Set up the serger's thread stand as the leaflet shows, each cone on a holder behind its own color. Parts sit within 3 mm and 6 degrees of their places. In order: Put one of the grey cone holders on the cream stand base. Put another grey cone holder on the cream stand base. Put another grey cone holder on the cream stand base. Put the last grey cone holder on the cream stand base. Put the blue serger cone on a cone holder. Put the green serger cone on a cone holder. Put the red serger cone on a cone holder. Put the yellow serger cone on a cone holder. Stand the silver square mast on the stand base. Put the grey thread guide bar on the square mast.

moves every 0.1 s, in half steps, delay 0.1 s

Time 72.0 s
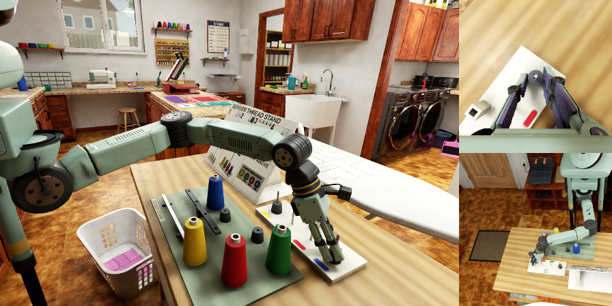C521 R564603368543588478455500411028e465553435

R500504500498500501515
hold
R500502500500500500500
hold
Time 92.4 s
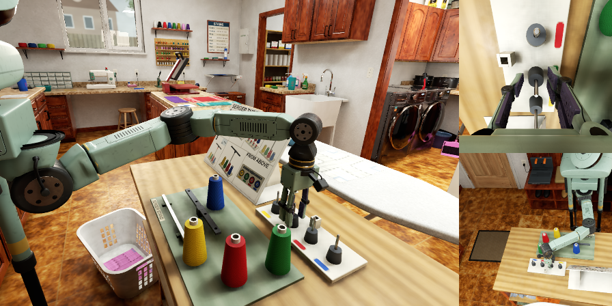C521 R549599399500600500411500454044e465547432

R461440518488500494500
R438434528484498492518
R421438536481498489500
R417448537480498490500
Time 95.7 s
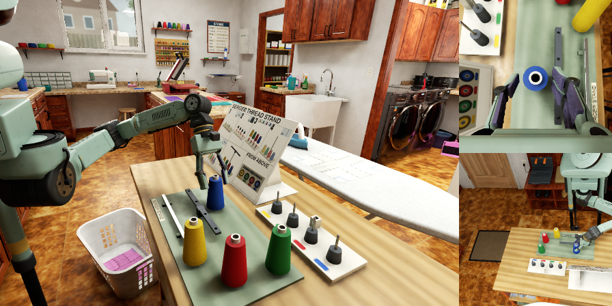C521 R492590423524586456412500452055e395569470

R500500500500500500460
R500500500500500500460
R500500500500500500490
R500500500500500500490
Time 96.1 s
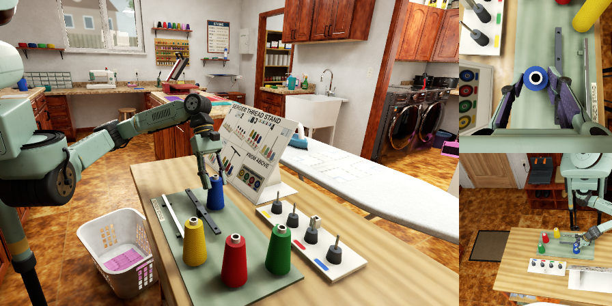C521 R492590423524586456412500452043e395569470

R500500500500500500490
hold
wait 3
R500480500
R500458500
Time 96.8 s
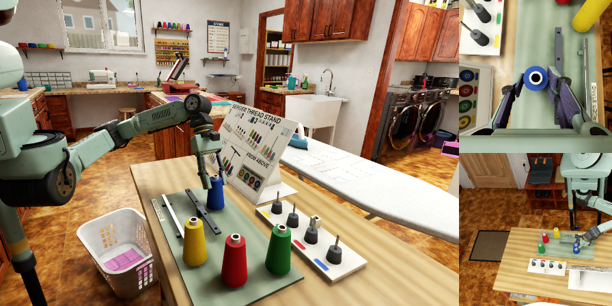C521 R492590423524586456413500452043e396569470

R503442498
R509440493
R532438475
R552440459500502500500
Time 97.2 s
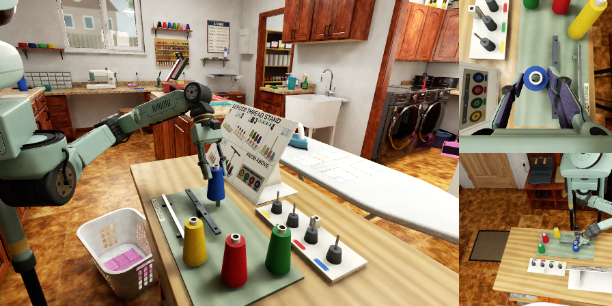C521 R494579422524586456413500452043e401561469

R570446443
R580456437
R588466431
R588476431
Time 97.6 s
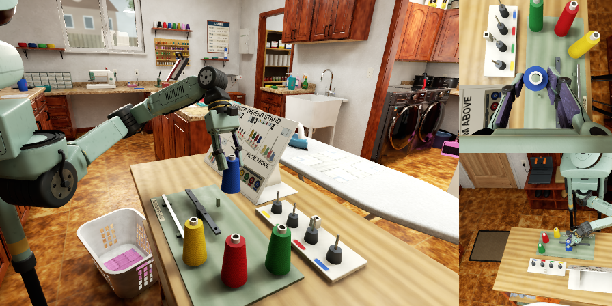C521 R509568410523587456412499453043e420552465

R590484430
R591490431
R591496431499502498500
R590500430
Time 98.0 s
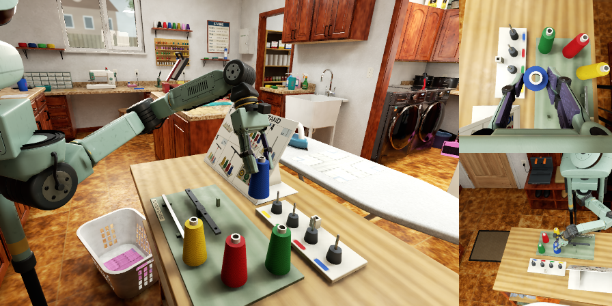C521 R525565398523587456412499453043e435547458

R591504429
R591504429
R591506431
R591508431500500497500
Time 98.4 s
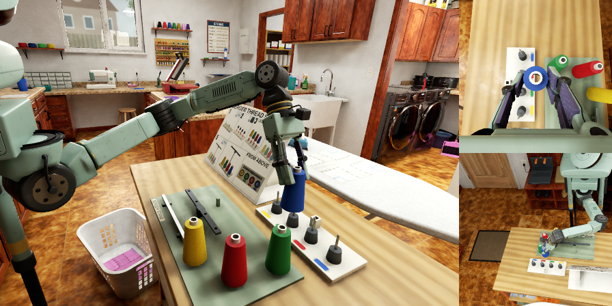C521 R546565382522586455411499454043e457545440

R583510438
R574510445
R549510465
R523508484502500499500
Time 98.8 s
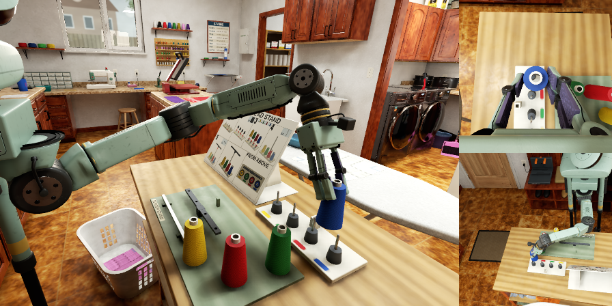C521 R561567370522586455411499454043e468545427

hold
R501502502
hold
hold
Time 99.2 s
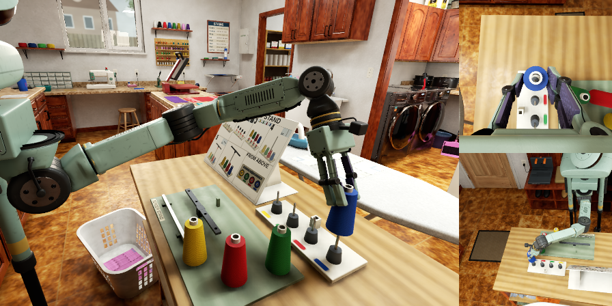C521 R564568368522587455411500454043e470545424

R500508500
R503520500
R503538500
R503550500
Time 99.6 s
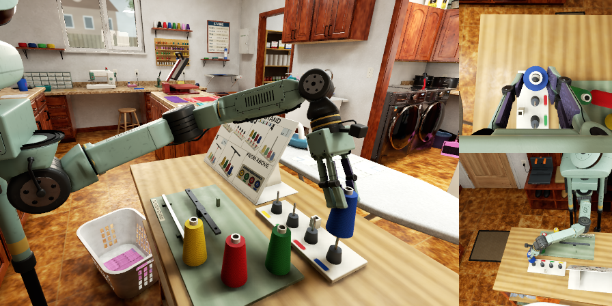C521 R564570368523587456411500454043e470546424

R500554500
R498552501
R500548500
R500538500
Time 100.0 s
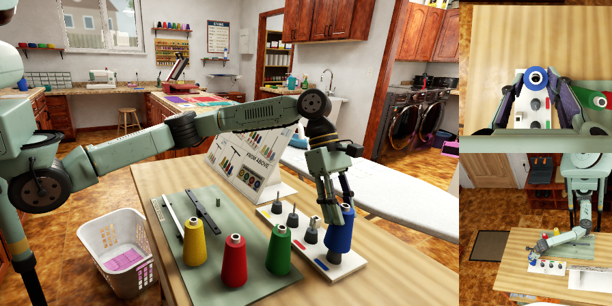C521 R565582368522587456411500454043e470552428

R500530500
R498522501
R500514500
R500508500
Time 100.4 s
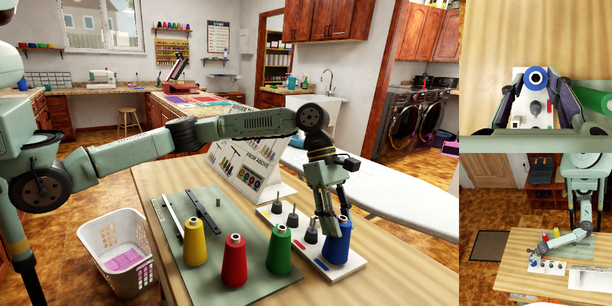C521 R565588368522587455411500454043e469555429

hold
hold
R500500500500500500513
hold
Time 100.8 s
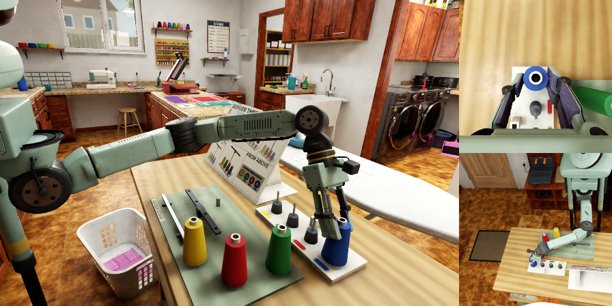C521 R565588368523587455411500454043e469555429

hold
hold
hold
hold
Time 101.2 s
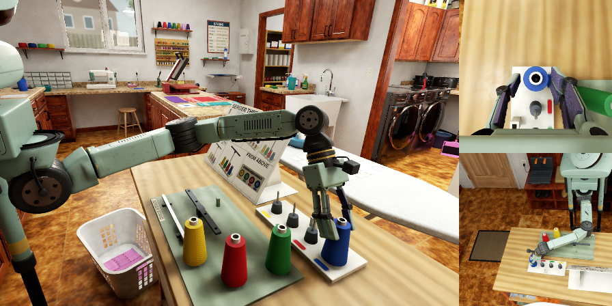C521 R565588368523587455411500454056e469555429

R500482500
R500464500
R494454499
R486458498500500500506
R469458496500498500500
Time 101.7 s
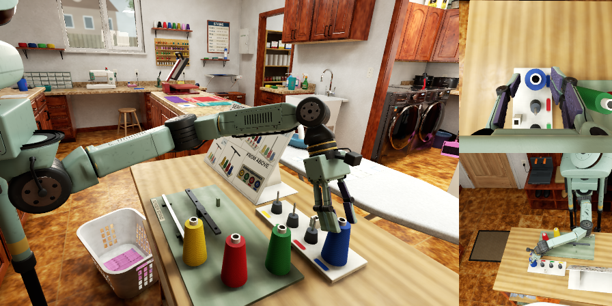C521 R564582368523587455411500454056e469551428

R448456492
R426462489500498500500
R413476489
R405490488500498500500
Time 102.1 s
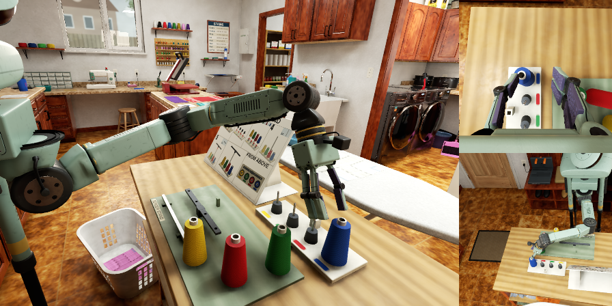C521 R555574366524587456412500453062e464548434

R405500488
R415508488498498501500
R433514492
R461514495
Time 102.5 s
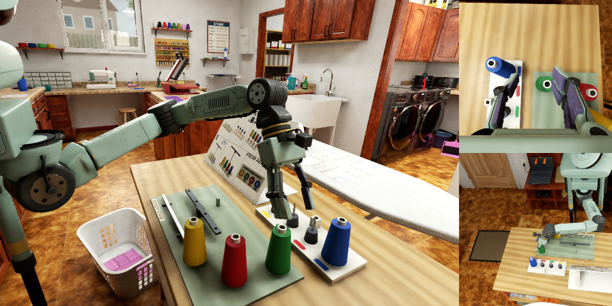C521 R536573364525586456413501451062e453546445

R480510498
R494506499
hold
hold
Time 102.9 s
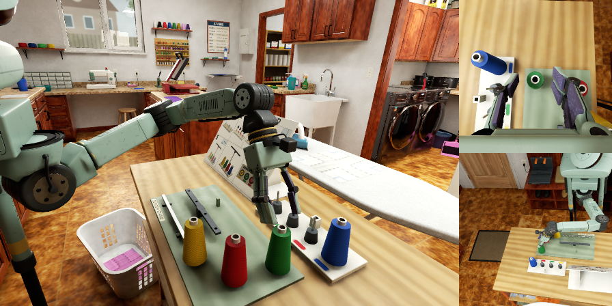C521 R530576363525586456413500451062e450547448

hold
R502514499
R503528498
R502542499
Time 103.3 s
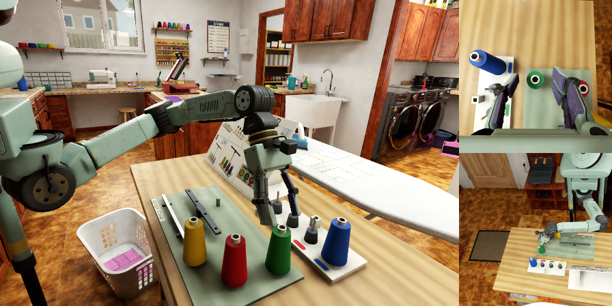C521 R531578363524586456412500452062e450548448

R502548499
R500546500
R500540500
R500530500
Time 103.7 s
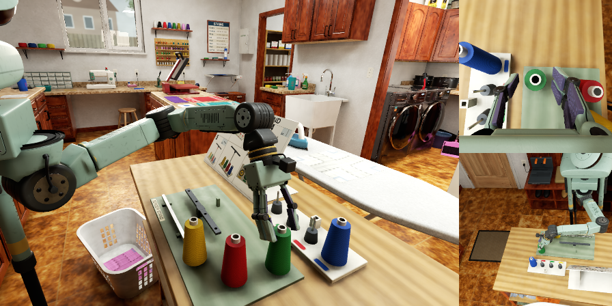C521 R531588363524586456413500452062e450552449

R500518500
hold
hold
R500500500500500500460
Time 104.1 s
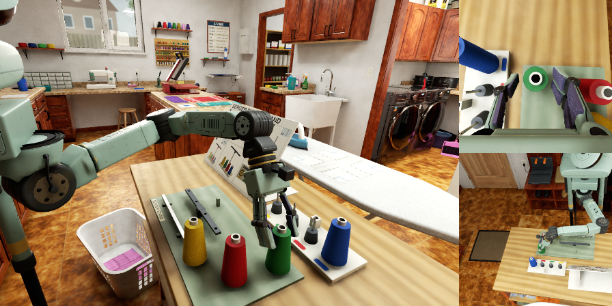C521 R531590363524586456412500452062e450553450

R500500500500500500460
R500500500500500500460
R500500500500500500460
R500500500500500500460
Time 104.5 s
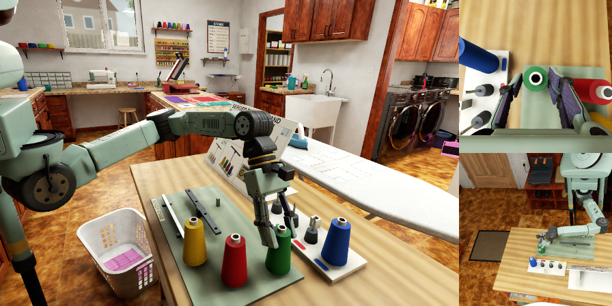C521 R531590363524586456413500452043e450553450

R500500500500500500490
R500500500500500500490
R500500500500500500490
hold
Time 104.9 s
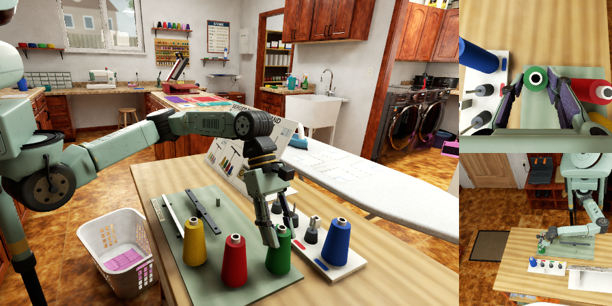C521 R531590363524586456413500452043e450553450

hold
R500484500
R501466502
R505450509
R509442521
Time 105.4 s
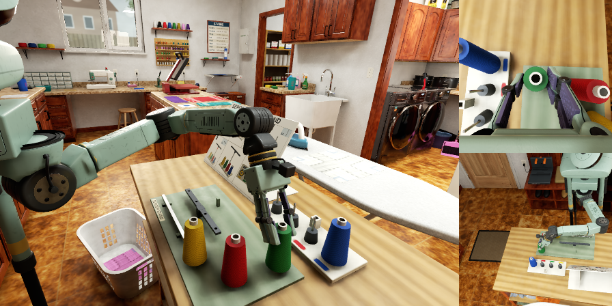C521 R531586363524586456412500452043e450551449

R519440544
R529436563500502500500
R539444579
R540456583500502500500
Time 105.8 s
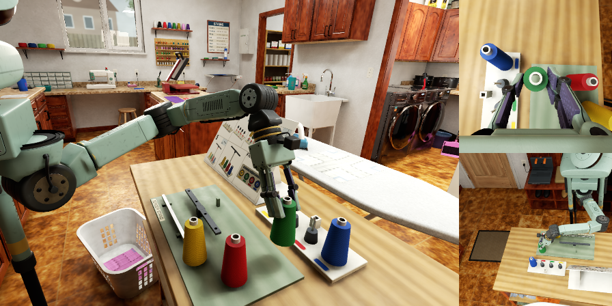C521 R535573373524586456412500452043e449547448

R542468589
R542476589502502499500
R541490585
R534502573
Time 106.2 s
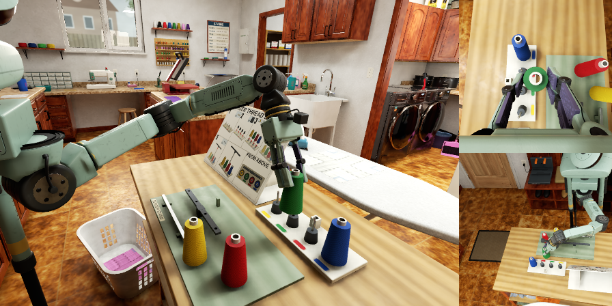C521 R543567389523586455411499453043e450547448

R523508548500500500500
R511504524
R504502505
hold
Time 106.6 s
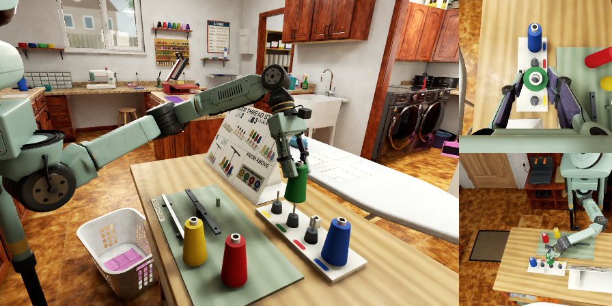C521 R548568400523586455411499454043e452548447

hold
hold
R502510499
R503520500
R503536500
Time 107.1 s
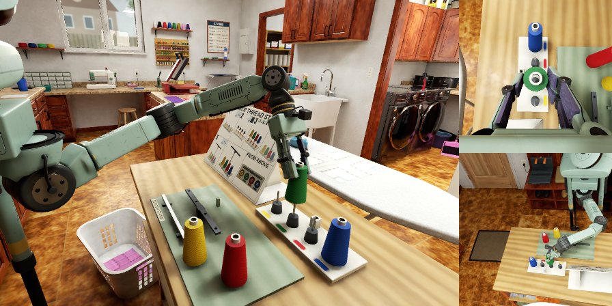C521 R548569400523586455411500454043e452548447

R503548500
R502556499
R500554500
R498546501
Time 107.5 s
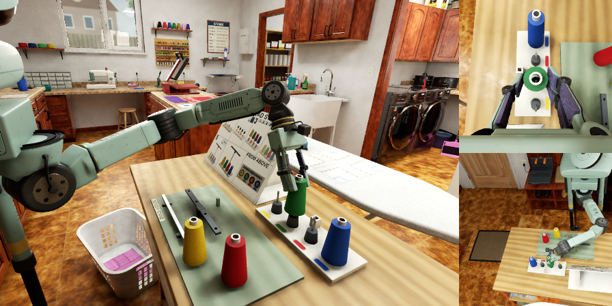C521 R548580400523586455411500454043e451555449

R498540501
R500528500
R500522500
R500514500
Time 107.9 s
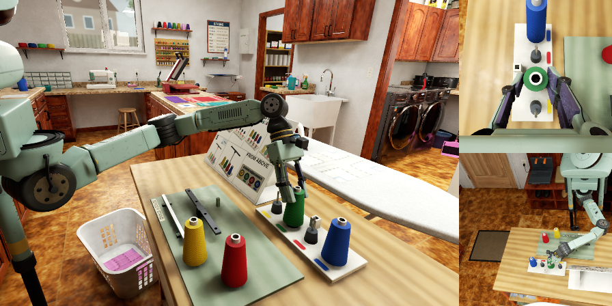C521 R548587400523586455411500454043e450558450

R500508500
hold
hold
R500500500500500500513
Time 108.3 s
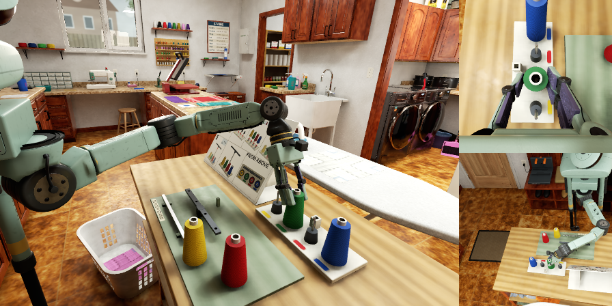C521 R548588400523586455411500454043e450559451

hold
hold
hold
hold
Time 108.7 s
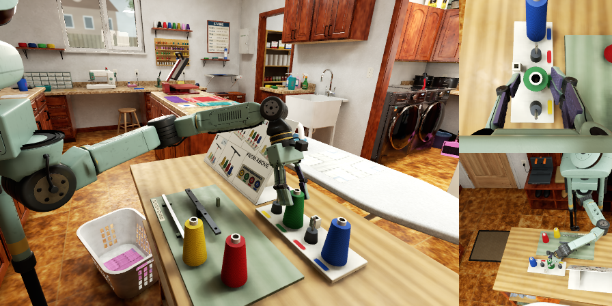C521 R548588400523586455411500454056e450559451

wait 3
R500480500
R499458498
R492442493
R485442484
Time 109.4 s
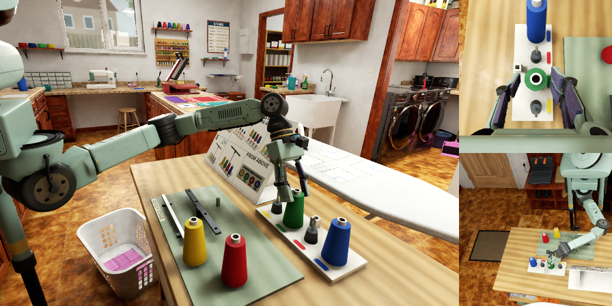C521 R548584400523586455411500454056e450557450

R473450473
R461460460501500502506
R446476443
R433490430500498500500
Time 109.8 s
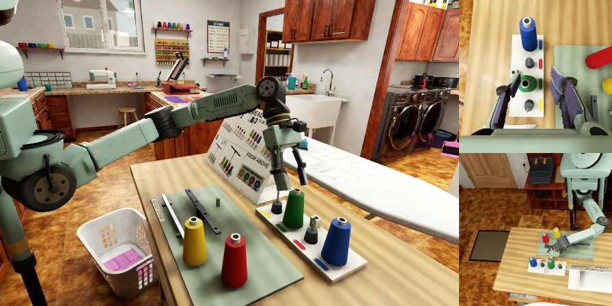C521 R542573393523587456411500454058e447550451

R425498424
R421498422
R420500418
R420500418
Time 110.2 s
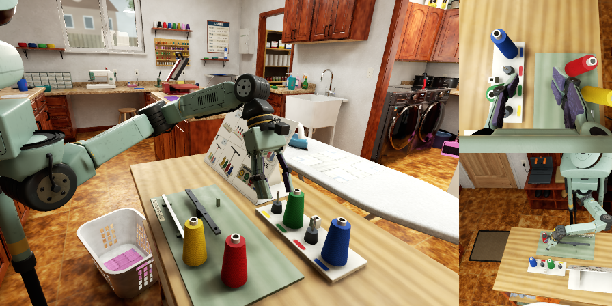C521 R527572377524587456412501452062e441547454

R420502418498500501500
R423502421
R437508435500498500500
R452514449
